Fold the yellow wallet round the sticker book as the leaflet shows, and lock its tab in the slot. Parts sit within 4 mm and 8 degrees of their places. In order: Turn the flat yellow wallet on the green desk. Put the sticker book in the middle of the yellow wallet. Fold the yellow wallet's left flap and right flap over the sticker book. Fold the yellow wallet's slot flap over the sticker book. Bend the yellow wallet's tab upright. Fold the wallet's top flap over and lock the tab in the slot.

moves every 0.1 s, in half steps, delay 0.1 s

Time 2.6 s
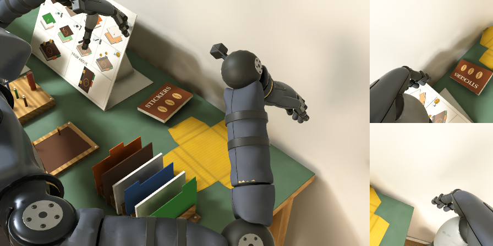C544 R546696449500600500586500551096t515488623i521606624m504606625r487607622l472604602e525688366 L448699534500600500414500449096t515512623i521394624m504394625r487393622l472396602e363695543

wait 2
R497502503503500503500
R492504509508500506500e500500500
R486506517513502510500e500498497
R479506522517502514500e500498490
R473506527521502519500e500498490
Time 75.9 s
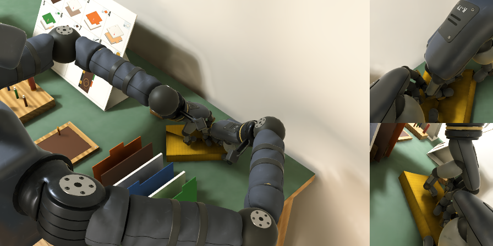C544 R520756482484597516430477568024t516520607i516574607m506543574r490540566l479539559e531705385 L509753493501600501431502428014t517474606i518433607m506457574r490460566l478461560e424693520

hold
L500504500502500499500
Lt500499500
Ri499500501 L501504502
hold
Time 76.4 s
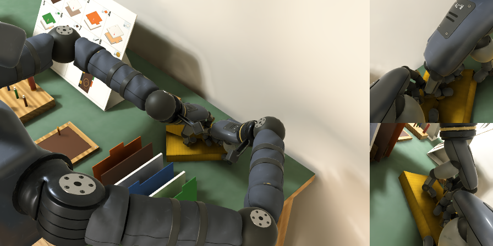C544 R520756482484597516430477568024t516520607i516574607m506543574r490540566l479539559e531705385 L509753494505600504431507428014t517474606i517433607m506457574r490460566l478461560e424694520

L501500502i499498502
Ri500500501 L501496502
L501496506495498504500
L501500508493500505500
L501506506499500503500
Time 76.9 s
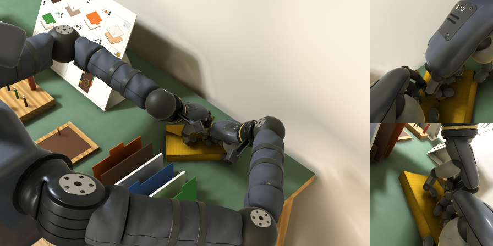C544 R520756482484597516430477568024t516520607i516574607m506543574r490540566l479539559e531705385 L509753494504600503431505428014t517473606i517432609m506457574r490460566l478461560e424693520

L501510502504500498500
L500508500503500497500
Ri499500502 L500504500501500497500i500500499
hold
hold
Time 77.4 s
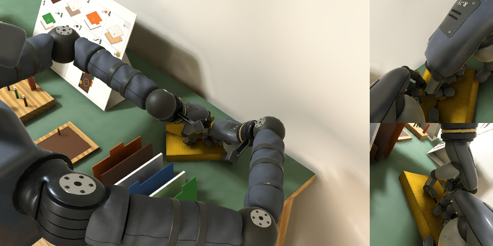C544 R520756482484597516430478568024t516520607i516574607m506543574r490540566l479539559e531705385 L509754495505600504431506428014t517473606i517431609m506457574r490460566l478461560e423694520

L501500497495500504500t500501500i500501500
L502498495492500508500
L503498497494500507500
hold
hold
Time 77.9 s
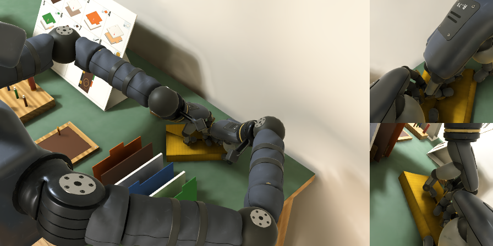C544 R520756482484597516430477568024t516520607i516574608m506543574r490540566l479539559e531705385 L509754494501600500431501428014t517474606i517432608m506457574r490460566l478461560e424694520

L499502498
L501502497
hold
hold
hold
L501500502490500511500
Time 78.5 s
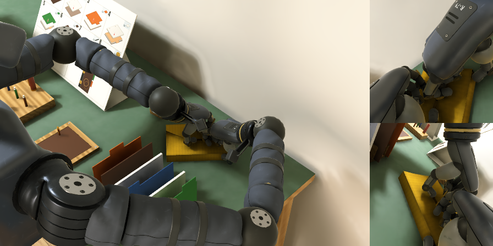C544 R520756482484597516430477568024t516520607i516574608m506543574r490540566l479539559e531705385 L509754493501600500431501428014t517474606i517432608m506457574r490460566l478461560e424694520

L501498502482500519500
L502498499484500513500
hold
hold
hold
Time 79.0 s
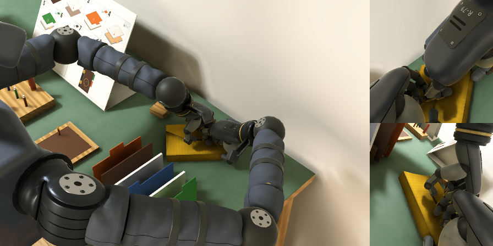C544 R520756482484597516430477568024t516520607i516574608m506543574r490540566l479539559e531705385 L509753493492599491432488428014t517474606i517432608m506457574r490460566l478461560e425694519

L500502500
L501504497
Le502494499
L502506499
L500506500
L500508500
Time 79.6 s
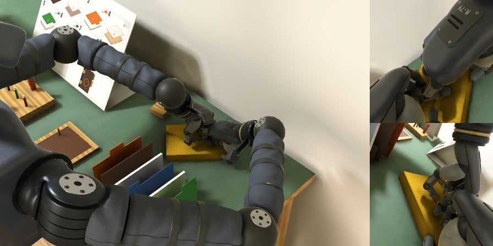C544 R520756482484597516430477568024t516520607i516574608m506543574r490540566l479539559e531705385 L509754492492599491432488428014t517474606i517433608m506457574r490460566l478461560e425693519

hold
hold
hold
R508498492502504504500
R517490488505510507500
R533488495510520509500 L500506500
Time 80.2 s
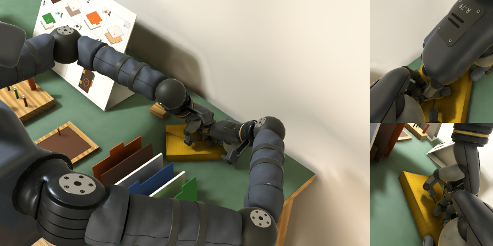C544 R520755482483597516431477569024t516520607i516574609m506543574r490540566l479539559e531705384 L509754492493599491432488428014t517474606i517433607m506457574r490460566l478461560e425693519

R543492503511530510500i500500499
R540498513511534510500 Li499498502
R532502523511534510500
R523502538511534510500i500500499
R514504548509536511500e499506507 Li499497502
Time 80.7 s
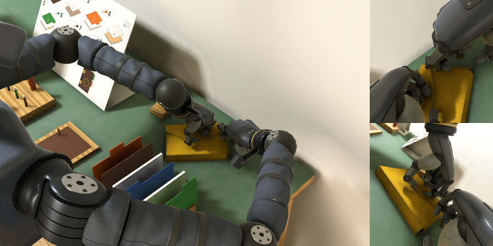C544 R529754484481593530453464581024t516520607i516574608m506543574r490540566l479539559e530708378 L509754492492599491432488428014t517474606i517434607m506457574r490460566l478461560e425693519

R504506555508536508500
R495508554504536505500
R488506538503524503500 Li499497502
R484502518503512501500
R485500505 Li499497503
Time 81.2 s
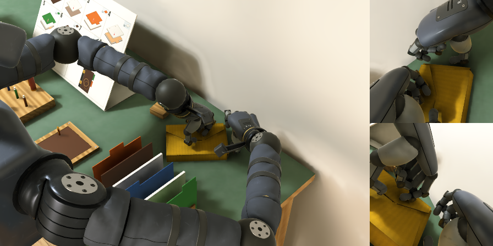C544 R530755497485590541481457588024t516520607i516574607m506543574r490540566l479539559e530708381 L509754492492599491432488428014t517474606i517433607m506457574r490460566l478461560e425693519

R487500501 Li499496503
R489502500
R492502501t501500500
hold
hold
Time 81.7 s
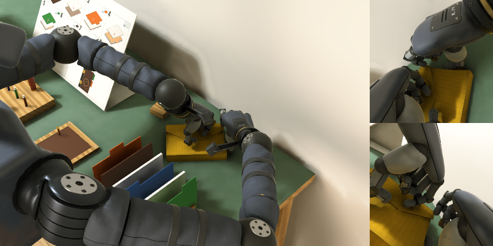C544 R527755498486590541483457588024t515520606i516574607m506543574r490540566l479539559e530708380 L509754492493599491432488428014t517474606i517433608m506457574r490460566l478461560e425693519

hold
R504502500
R509500500t502500500 Li499496502
R516500502
R518500501t500501500
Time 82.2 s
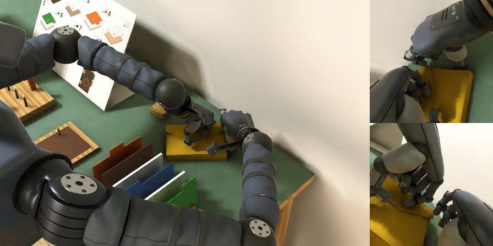C544 R528755498486590541483457588024t517520607i516574607m506543574r490540566l479539559e530708380 L509754492493599491431488428014t517474606i517433608m506457574r490460566l478461560e425693519

R513500501t499500500 L501502502
L499496503
L498488505i499496501
L495480504
L496482502i500501499
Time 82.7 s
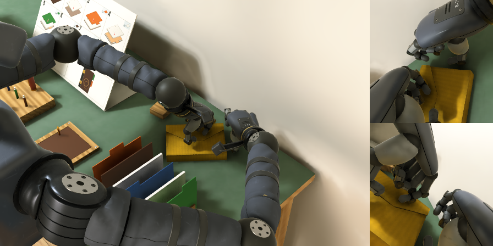C544 R530755498486590541483457588024t517520607i516574607m506543574r490540566l479539559e530708381 L508753493492599491431488428016t517474606i517429610m506457574r490460566l478461560e425693519

Li500503498
hold
Li500502499
Li500501500
L500500500
R499500498
hold
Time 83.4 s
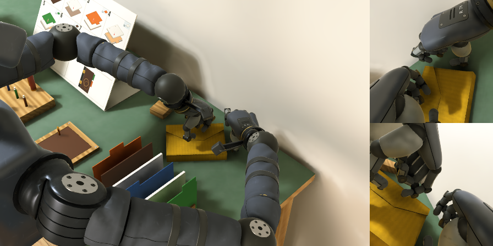C544 R530755498486590541483457588024t517520607i516574607m506543574r490540566l479539559e530708381 L508751493492599491432488428015t517474606i517432608m506457574r490460566l478461560e424692520

L499498498
hold
hold
L500500500
R504488500497500499500t500498500i500501500 L496492502t500502500i500498500
R511468500496500500500 L491478504
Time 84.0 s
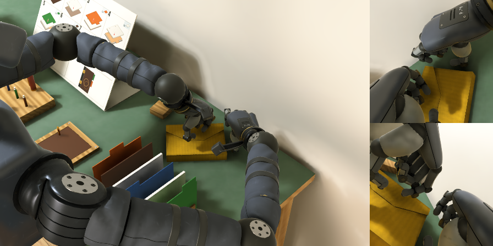C544 R530755498486590541483457589024t517520607i516574607m506543574r490540566l479539559e530708381 L508750493492599491432488428015t517474606i517432608m506457574r490460566l478461560e425692520

R517450499493498499500t500497500i500502500 L485466505t500504500i500496500
R520446496492498497500i500502500 L477462503
R520446491492496497500t499498500i499503500e511460504 L470460502t499505500i499495500
R519448488490494498500e510458502 L464458503
R519446488490492498500t499498501i499502501 L460458502t499505501i499495500
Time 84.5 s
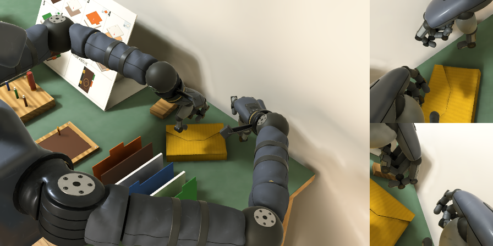C544 R535742496487593535480463591029t516517607i516577607m506543574r490540566l479539559e532700381 L502741494492599491432488428023t517479606i517426608m506457574r490460566l478461560e421688523

R516444487490492498500i500501501 L455458502e474474520
R512454488492492497500 L464468503t500502500e479478516
L483484501e492488506
R502498499
R503500501
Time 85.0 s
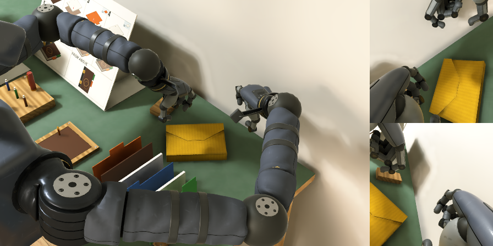C544 R538732493487595528474469592031t515515608i516579608m506543574r490540566l479539559e533693382 L494733494492599491432488428028t516483607i516423608m506457574r490460566l478461560e415683528

L500502500
hold
hold
L498498501
hold
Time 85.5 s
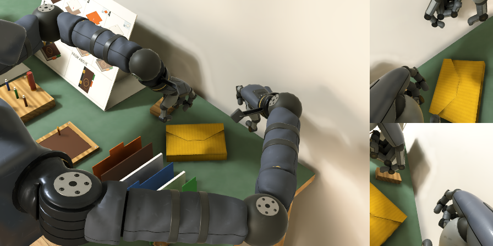C544 R538732493487595528474469592031t515515608i516579608m506543574r490540566l479539559e533692382 L494733494492599491432488428028t516483607i516423608m506457574r490460566l478461560e415683528

hold
hold
hold
hold
hold
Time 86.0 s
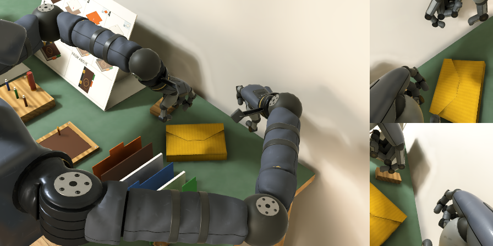C544 R538732493487595528474469592031t515515608i516579608m506543574r490540566l479539559e533692382 L494733494492599491432488428028t516483607i516423608m506457574r490460566l478461560e415682528

done
